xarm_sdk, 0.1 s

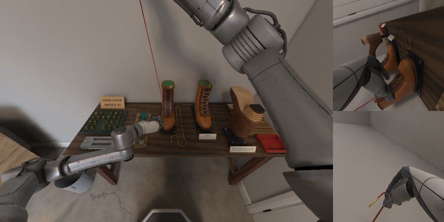R 688 133 825, 96 20 -22, 12 43 90, 0, tips 18 43 123, 19 56 125, 7 49 67, -11 46 60. L 592 65 142, 95 -7 -31, 7 100 0, 5, tips 17 -35 122, 18 -67 124, 7 -47 80, -11 -44 71. Base. Head 0 42. Camera 139 2 617, 74 0 -67, 0 -100 0
right.set_servo_cartesian([688.4, 132.8, 825.2, 103.9, 22.5, 107.0])
right.set_gripper_position(0)
right.move_thumb(18.4, 43.5, 123.4)
right.move_index(19.3, 56.4, 125.0)
right.move_middle(7.1, 48.7, 67.5)
right.move_ring(-11.0, 46.2, 60.4)
left.set_servo_cartesian([591.6, 64.7, 141.8, -179.8, 71.9, 175.9])
left.set_gripper_position(45)
left.move_thumb(17.1, -35.2, 122.2)
left.move_index(18.4, -66.8, 123.6)
left.move_middle(7.1, -46.8, 80.1)
left.move_ring(-11.0, -43.5, 70.9)
base.move(0.0, 0.0, 0.0)
head.move(0.0, 42.0)

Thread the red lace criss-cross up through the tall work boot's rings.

right.set_servo_cartesian([688.2, 133.2, 831.3, 103.8, 22.5, 107.0])
right.move_thumb(19.3, 52.3, 120.0)
right.move_index(20.7, 48.4, 120.7)
right.move_middle(7.0, 48.3, 67.8)
right.move_ring(-11.0, 45.6, 60.6)
left.set_servo_cartesian([591.6, 64.6, 141.8, -179.8, 71.9, 175.9])
left.set_gripper_position(46)
left.move_thumb(17.5, -35.4, 122.2)
left.move_index(18.3, -66.6, 123.5)
left.move_middle(7.1, -47.0, 80.0)
left.move_ring(-11.0, -43.5, 70.6)
